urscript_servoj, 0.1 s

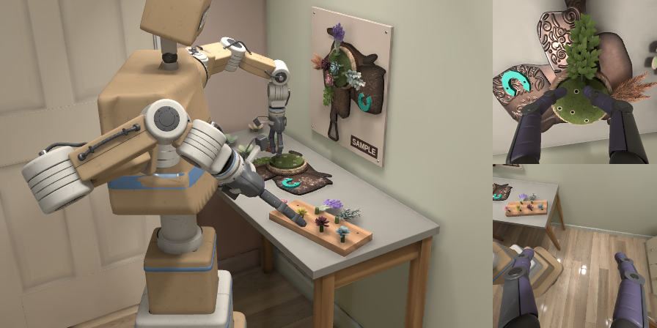R joints 80 120 -45 139 -60 36 -173, 262 -390 411, 53 42 -74, 61 -79 -1, 126, tips 0 -74 146, 0 74 147. L joints 74 75 -103 63 -65 9 10, 272 629 79, -4 -2 -100, -34 94 -1, 24, tips 0 20 146, 0 -20 146. Torso joints 552. Base. Camera 256 -1435 983, -4 91 -42, 100 3 -3
servoj([1.3929, 2.0878, -0.7909, 2.4223, -1.0487, 0.6303, -3.0114]) # right
rq_move(0) # right
set_thumb([0.000, -0.074, 0.146]) # right
set_index([0.000, 0.074, 0.147]) # right
servoj([1.2975, 1.3092, -1.7898, 1.1043, -1.1381, 0.1638, 0.1822]) # left
rq_move(207) # left
set_thumb([0.000, 0.020, 0.146]) # left
set_index([0.000, -0.020, 0.146]) # left
set_torso([0.552])
set_base([0.000, 0.000, 0.0000])

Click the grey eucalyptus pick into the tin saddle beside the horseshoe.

servoj([1.3921, 2.0865, -0.7906, 2.4214, -1.0490, 0.6295, -3.0115]) # right
servoj([1.3235, 1.2886, -1.7322, 1.2558, -1.2115, 0.0861, 0.3742]) # left
